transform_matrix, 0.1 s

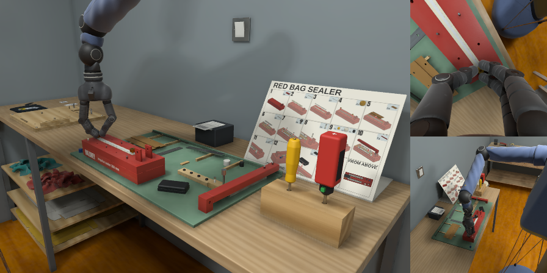R 539 153 97, -1 -1 -100, -89 45 1, 0, tips 0 -12 177, 15 9 177, -15 11 178. Camera 261 -917 406, 54 79 -30, 82 -57 0
matrix: -0.451 -0.892 -0.010 0.539 -0.892 0.451 -0.006 0.153 0.009 0.006 -1.000 0.097; gripper: 0.000; thumb: 0.000 -0.012 0.177; index: 0.015 0.009 0.177; middle: -0.015 0.011 0.178

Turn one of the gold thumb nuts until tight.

matrix: -0.780 -0.626 -0.009 0.537 -0.626 0.780 -0.008 0.153 0.012 0.000 -1.000 0.096; thumb: 0.000 -0.008 0.175; middle: -0.015 0.008 0.177
